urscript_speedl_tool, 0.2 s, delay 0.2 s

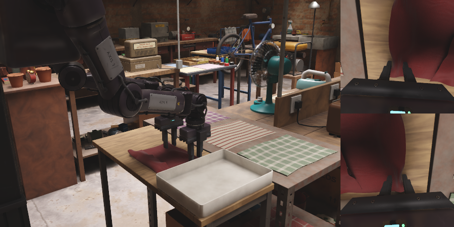R 75 513 1072, -1 100 0, 81 1 59, 27. L -19 513 1201, 0 100 0, -81 0 -58, 30. Base. Camera 526, -1 30 95, 100 3 0

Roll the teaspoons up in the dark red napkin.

speedl(in_tool([0.002, -0.010, 0.001, 0.00, 0.00, 0.00]), a=5) # right
rq_move(199) # right
speedl(in_tool([0.002, 0.009, 0.001, -0.01, -0.01, 0.00]), a=5) # left
rq_move(202) # left
set_base([0.000, 0.000, 0.00])
